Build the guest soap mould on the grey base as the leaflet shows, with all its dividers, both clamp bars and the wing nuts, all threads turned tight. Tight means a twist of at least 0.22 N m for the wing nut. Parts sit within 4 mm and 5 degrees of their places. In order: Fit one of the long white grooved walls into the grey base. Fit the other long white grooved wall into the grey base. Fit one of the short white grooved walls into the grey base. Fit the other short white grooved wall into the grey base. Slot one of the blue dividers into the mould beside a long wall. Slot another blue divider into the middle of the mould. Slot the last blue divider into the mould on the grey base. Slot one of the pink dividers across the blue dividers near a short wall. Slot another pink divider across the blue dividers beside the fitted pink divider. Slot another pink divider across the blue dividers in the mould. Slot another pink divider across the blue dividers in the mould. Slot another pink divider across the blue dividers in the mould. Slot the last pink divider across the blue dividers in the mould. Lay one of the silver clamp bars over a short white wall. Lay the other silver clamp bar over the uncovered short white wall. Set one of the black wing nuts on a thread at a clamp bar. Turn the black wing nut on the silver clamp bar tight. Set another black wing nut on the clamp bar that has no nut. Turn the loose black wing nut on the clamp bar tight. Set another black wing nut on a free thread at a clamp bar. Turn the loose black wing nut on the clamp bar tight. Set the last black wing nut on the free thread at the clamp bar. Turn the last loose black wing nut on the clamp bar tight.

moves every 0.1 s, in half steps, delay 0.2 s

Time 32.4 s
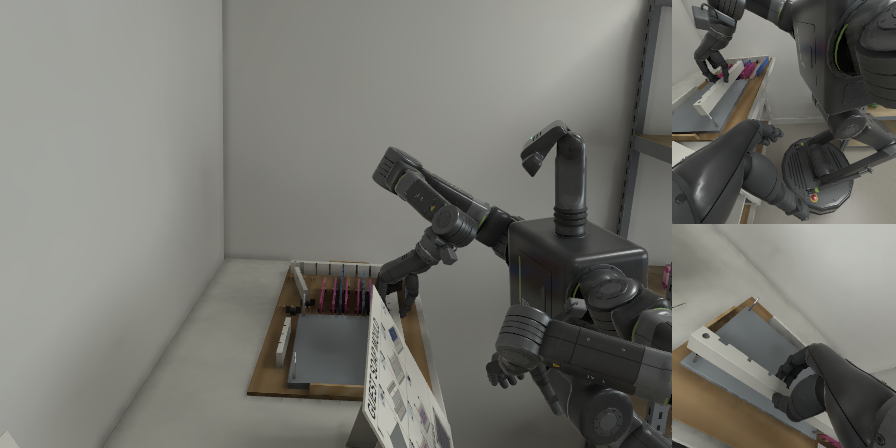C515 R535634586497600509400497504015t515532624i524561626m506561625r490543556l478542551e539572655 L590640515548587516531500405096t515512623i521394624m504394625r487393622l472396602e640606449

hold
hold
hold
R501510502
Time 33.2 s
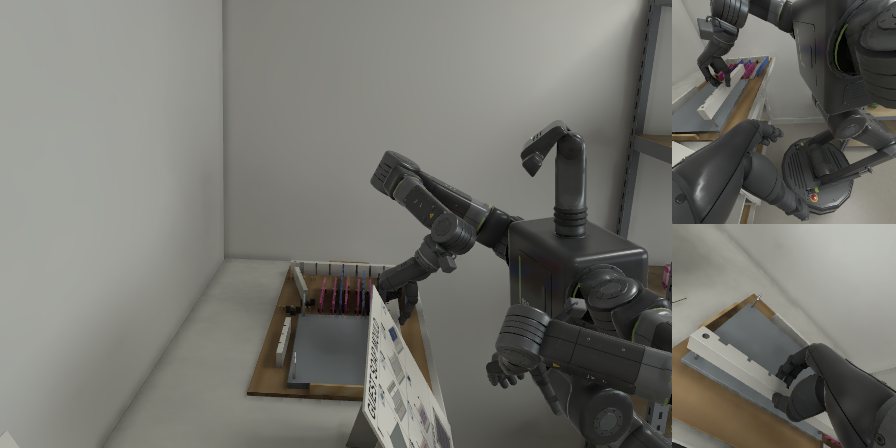C515 R535639586497600509400497504015t515532624i524561626m506561625r490543556l478542551e537574654 L590640515548587516531500405096t515512623i521394624m504394625r487393622l472396602e640606449

hold
hold
hold
R501508502
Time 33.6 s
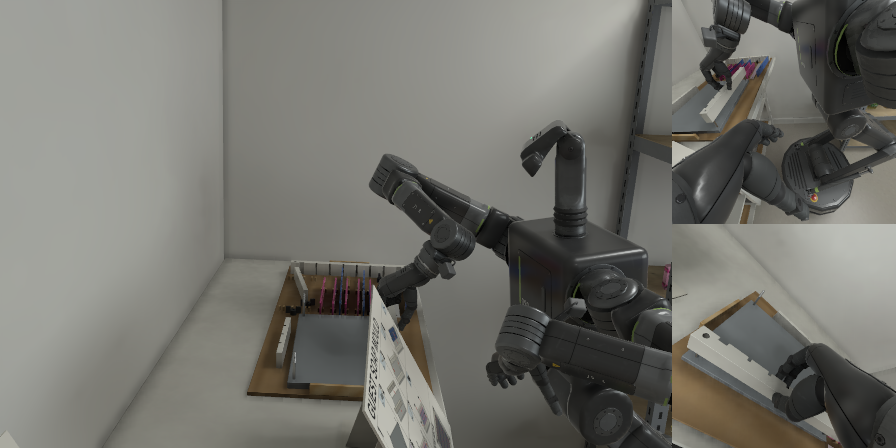C515 R534641586497600509400497504015t515532624i524561626m506561625r490543556l478542551e537576653 L590640515548587516531500405096t515512623i521394624m504394625r487393622l472396602e640606449

R501520502
R502526501
R502522501
R501518502
R501516504
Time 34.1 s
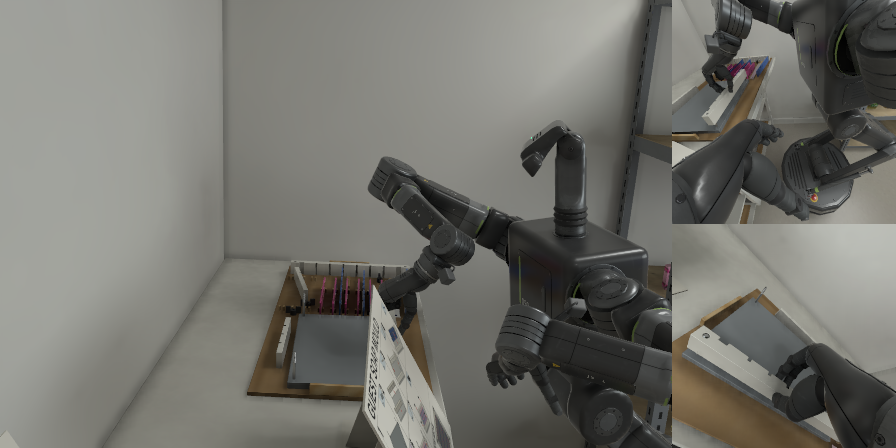C515 R534645586497600509400497504015t515532624i524561626m506561625r490543556l478542551e535578652 L590640515548587516531500405096t515512623i521394624m504394625r487393622l472396602e640606449

R501512502
R501510502
hold
hold
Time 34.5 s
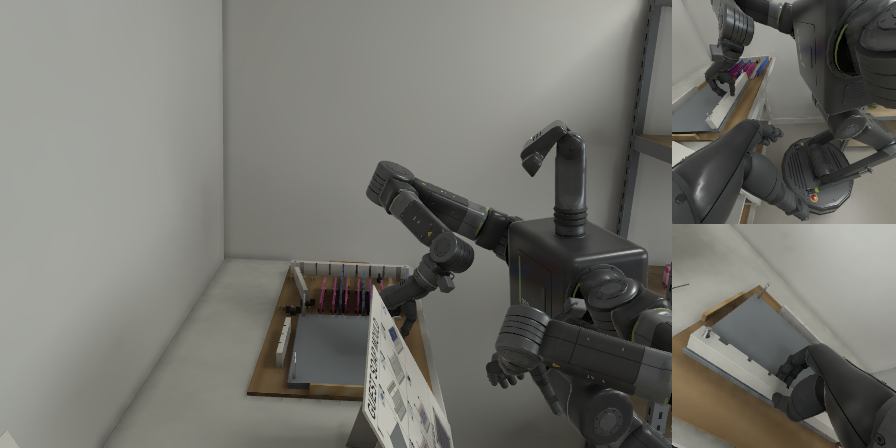C515 R534649586497600509400497504015t515532624i524561626m506561625r490543556l478542551e534580651 L590640515548587516531500405096t515512623i521394624m504394625r487393622l472396602e640606449

hold
Rt501511497i499493498m500494498
Rt500501500i500499500m500499500
Rt500499500i500501500m500501500
Rt500499500i500502500m500502500
Rt500498500i500502500m500502500
R502498501498500501500t500498500i500503500m500503500
Rt500494500i500507500m500505500r500499504l500499503
R501498502t500496500
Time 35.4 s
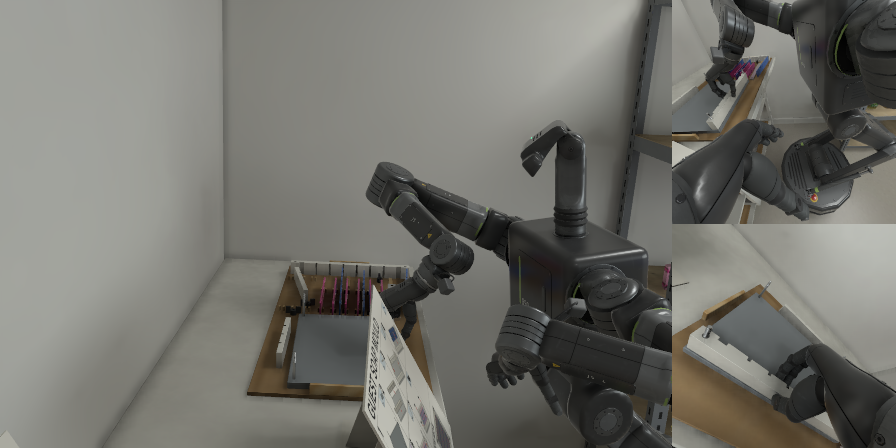C515 R534649586497600510400497504020t515529624i524563626m506564625r490543556l478542551e534580651 L590640515548587516531500405096t515512623i521394624m504394625r487393622l472396602e640606449

Ri500503499m500503500r500497504l501498506
Rr500499505l501499503
R501482502t500502500i500497500m500499500r500499506l501499505e507482502
R499456502t501512498i499493499m500494498r500500504l501500502
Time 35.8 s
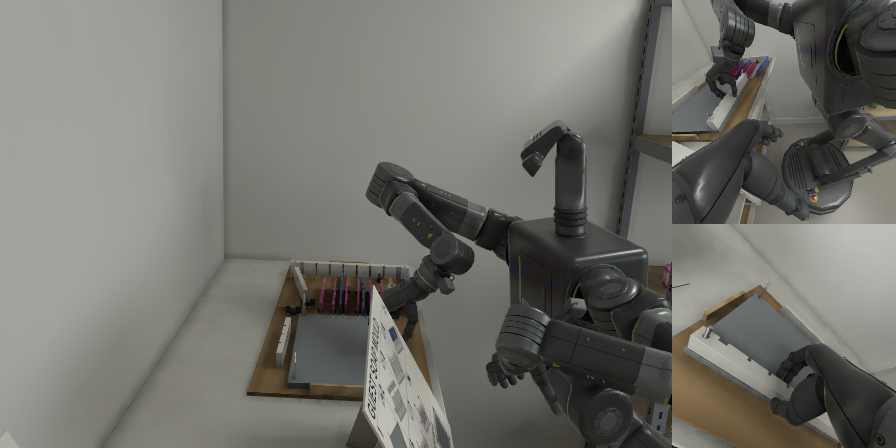C515 R535649586497600509400497504030t515525624i524569626m506569625r490541560l478540554e534580652 L590640515548587516531500405096t515512623i521394624m504394625r487393622l472396602e640606449

R474442505t500502500i500499500m500498500r500500503l500499503
R437450512498500499500t500504499i500497499m500498499r500500501l500500501
R403468517495498497500t501515496i499492498m500493498r500501498l500500499
R387484520493498498500t500502500i500499500m500499500r500501500l501500500
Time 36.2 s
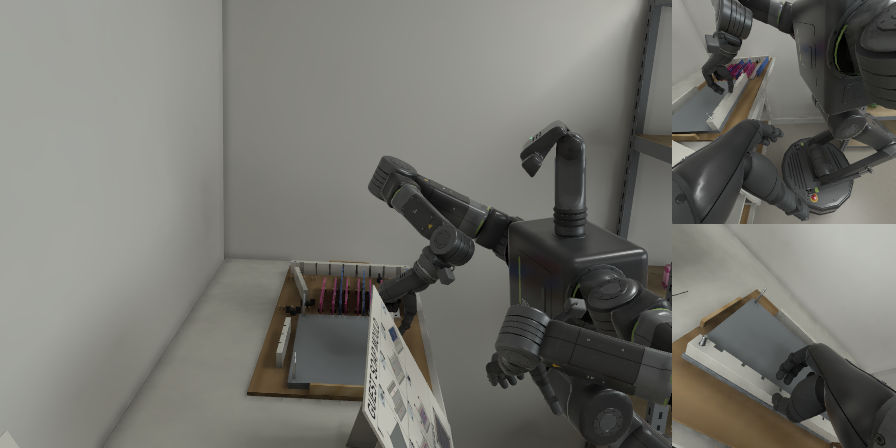C515 R533643586497600509400496504019t515531623i523564625m506565624r490540565l479539559e536576654 L590640515548587516531500405096t515512623i521394624m504394625r487393622l472396602e640606449

R385494518t501509497i499496499m500495499r500500498l500500499e503518541
R384498516496500499500t499490503i501505502m500504502r500499501l500500501
R386498516494500500500
R385502518
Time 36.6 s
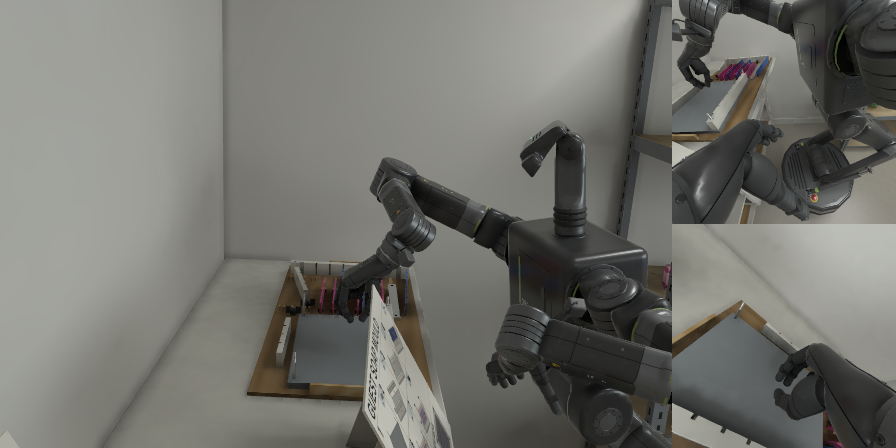C515 R513639589499600506400499504009t516537622i523561624m506562624r490541565l479539559e538580665 L590640515548587515531500405096t515512623i521394624m504394625r487393622l472396602e640606449

R387506520494500502500i500501500r500500501e493524506
R391512519494500502500e493520496
R410522513494500502500
R440534509
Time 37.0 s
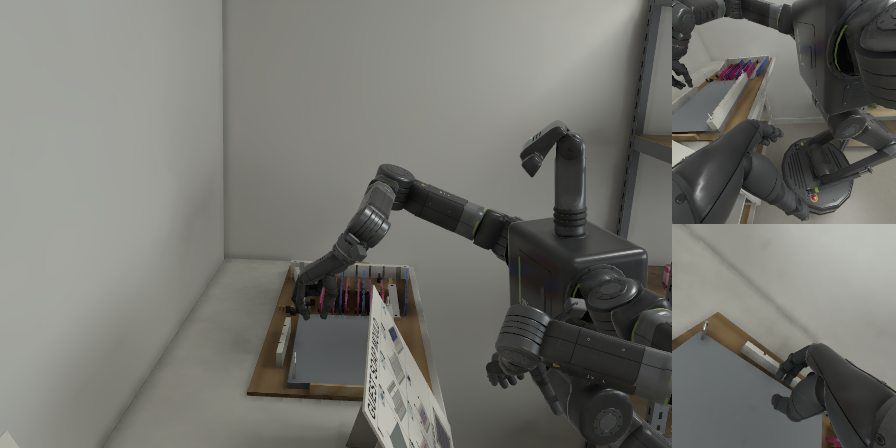C515 R490639593500600503400500504021t515529625i524565626m506565625r490540566l478539559e537584667 L590640515548587516531500405096t515512623i521394624m504394625r487393622l472396602e640606449

R470532504498498501500
R490518503
hold
hold
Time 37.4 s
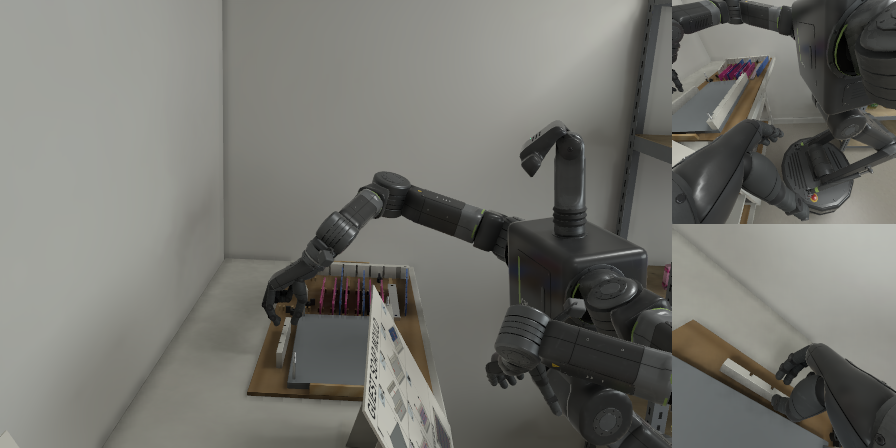C515 R477645595500600500400500504021t515529625i524565625m506565625r490540566l478539559e535589666 L590640515548587516531500405096t515512623i521394624m504394625r487393622l472396602e640606449

hold
R502510501
R502522501
R502530501
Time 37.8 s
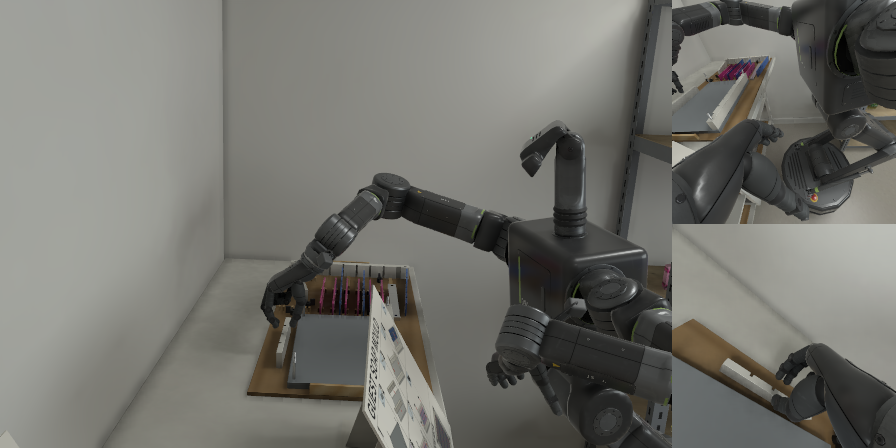C515 R476645595500600500400500503021t515529625i524565625m506565625r490540566l478539559e535589666 L590640515548587516531500405096t515512623i521394624m504394625r487393622l472396602e640606449

R502526501
R502520501
R502514501t500504500i500497500m500497500
R501506502t500507500i500495500m500495500
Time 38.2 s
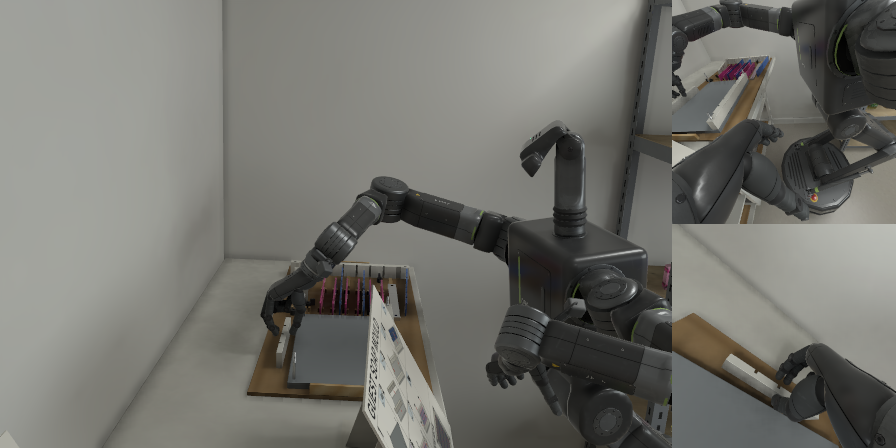C515 R476650595500600500400500503021t515529625i524565625m506565625r490540566l478539559e535592666 L590640515548587516531500405096t515512623i521394624m504394625r487393622l472396602e640606449

R501502502i500495500m500495500
Rt500506500i500494500m500495500
Ri500494500m500495500
Rt500502499i500499499m500499499
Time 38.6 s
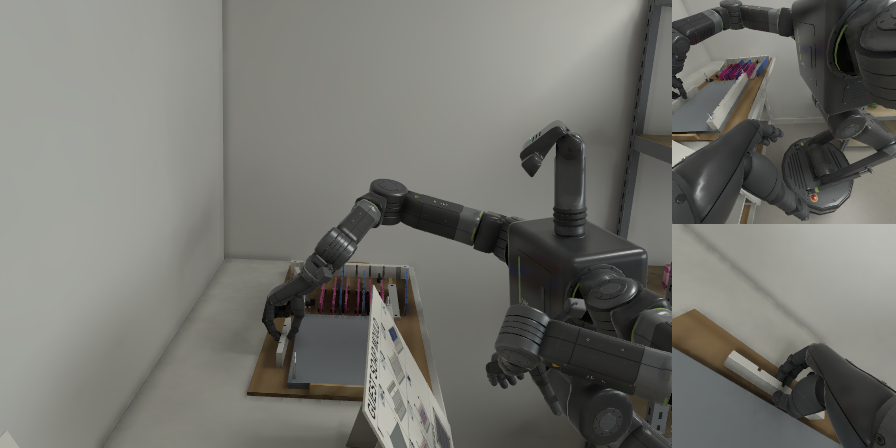C515 R476653595500600500400500503011t515535625i524561626m506561625r490540566l478539559e534593666 L590640515548587516531500405096t515512623i521394624m504394625r487393622l472396602e640606449

Rt501507497i499497498m500498498r500500499
Rt501513496i499496498m500497498r500500497l501500497
Rt502514495i499494498m500495498
Rr500500497
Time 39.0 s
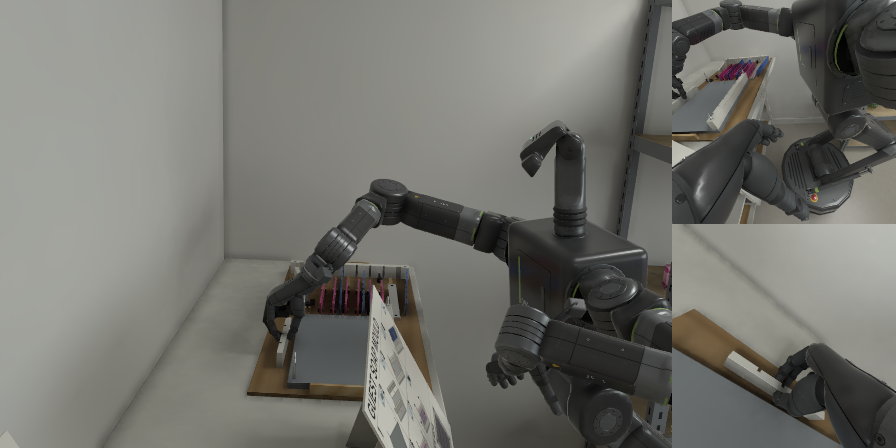C515 R476653595500600500400500503009t515535625i524559625m506559625r490540566l478539559e534593666 L590640515548587516531500405096t515512623i521394624m504394625r487393622l472396602e640606449

Rt501512496i499493498m499494498r500500497l501500498
R501494502r500500497l501500498
R495480504i498493498r500500497l500500498
R487468504498502501500m500494497r500500497l500500498
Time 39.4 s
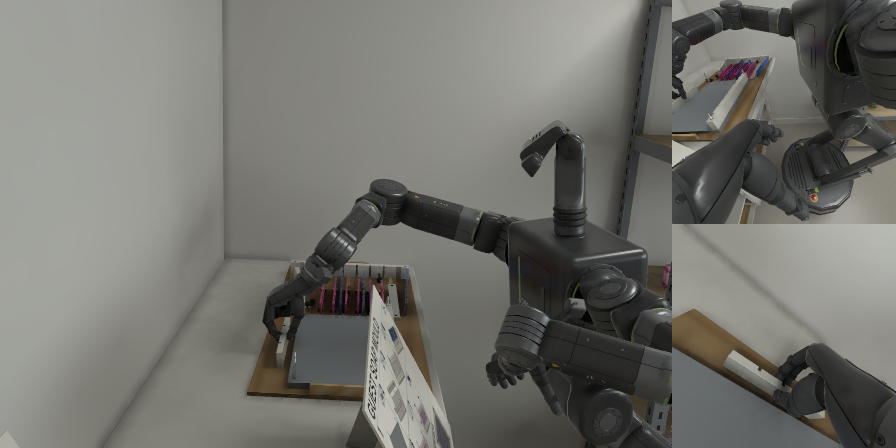C515 R476653595500600500400500503008t515537624i524559625m507559625r490540562l479539556e534593666 L590640515548587516531500405096t515512623i521394624m504394625r487393622l472396602e640606449

R474474503
R466492504t502512496r500501498l500501498e495498483
R474500503
R488500503500500500500
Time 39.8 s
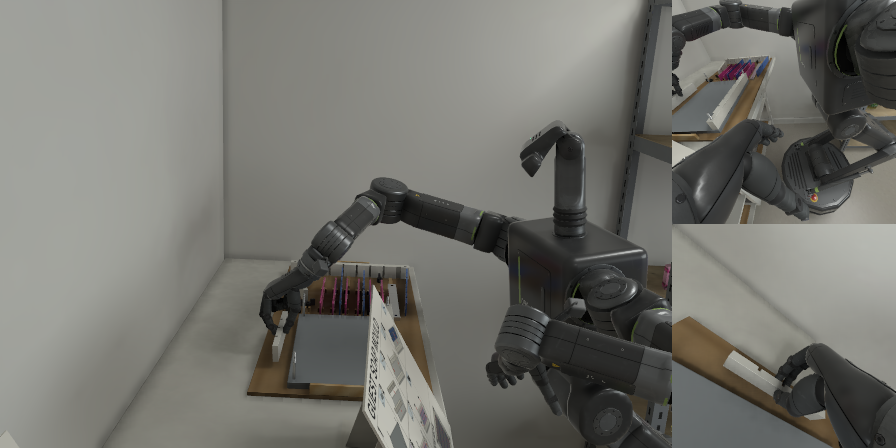C515 R474649595499600499400500504008t515537624i523559626m506559625r490539559l479539554e534592666 L590640515548587516531500405096t515512623i521394624m504394625r487393622l472396602e640606449

R501498502r499501499l500501499
hold
hold
Rr500502499l500501499
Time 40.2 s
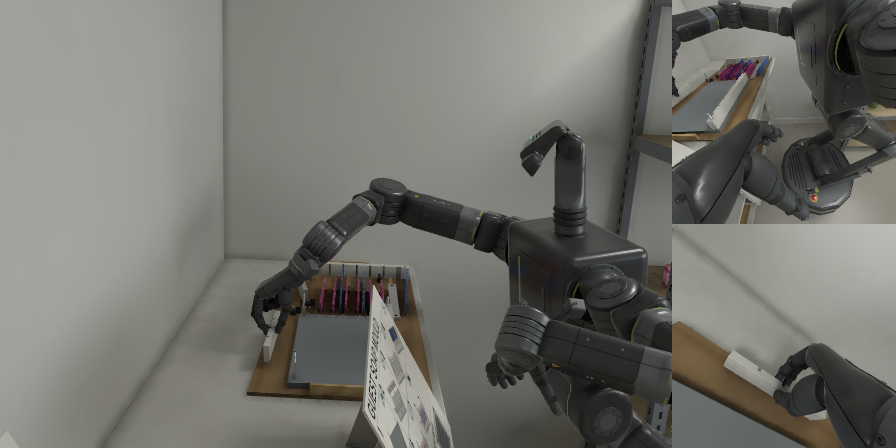C515 R470649595500600500400500504008t515537624i523559626m507559625r490541557l478541552e534592664 L590640515548587516531500405096t515512623i521394624m504394625r487393622l472396602e640606449

Rt502516495i499491497m499493497
R502502501499500502500t503528488i498485494m499487494r500501500l500500501
R505508503t505538480i496480491m499482490l501500501
R505512503497500505500
R503512503497498505500t506538479i497480491m497481490r500501499l500500499
